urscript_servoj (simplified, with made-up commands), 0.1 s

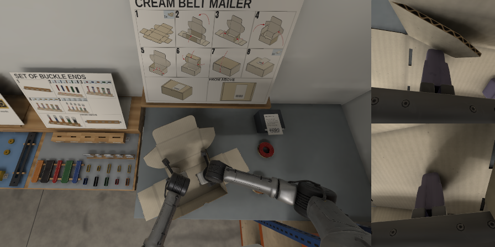R joints 12 32 -69 100 32 -64 46, 251 -101 15, -5 23 -97, 26 -94 -23, 0. L joints -17 -5 -31 97 -20 -79 46, 262 25 31, 16 5 -99, 26 -97 0, 0. Torso joints 584. Base. Head -8 69. Camera 215 -8 887, 36 -5 -93, -14 -99 0
right: servoj([0.2037, 0.5660, -1.2073, 1.7451, 0.5610, -1.1161, 0.8037])
right: rq_move(255)
left: servoj([-0.2946, -0.0919, -0.5396, 1.6979, -0.3547, -1.3717, 0.8030])
left: rq_move(255)
set_torso([0.584])
set_base([0.000, 0.000, 0.0000])
set_head([-0.1398, 1.2000])

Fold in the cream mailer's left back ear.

right: servoj([0.2071, 0.5579, -1.2103, 1.7205, 0.5773, -1.1011, 0.7848])
left: servoj([-0.2788, -0.0998, -0.5368, 1.6671, -0.3516, -1.3576, 0.8049])
set_base([0.000, 0.000, 0.0003])
